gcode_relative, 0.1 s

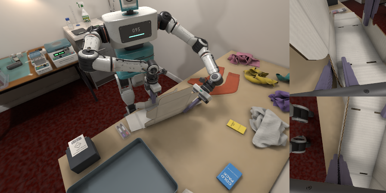R 420 -25 48, 0 -1 -100, 100 2 0, 2. L 545 125 22, 3 -80 -60, -100 -4 0, 23. Base. Camera 945 -246 676, -67 21 -71, 38 92 -8

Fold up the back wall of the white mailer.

T1 G91 G1 X0.0 Y0.0 Z0.0 A0.0 B0.0 C0.0 S0.2
T2 G91 G1 X1.3 Y-4.2 Z-0.3 A0.0 B0.0 C0.0 S22.6
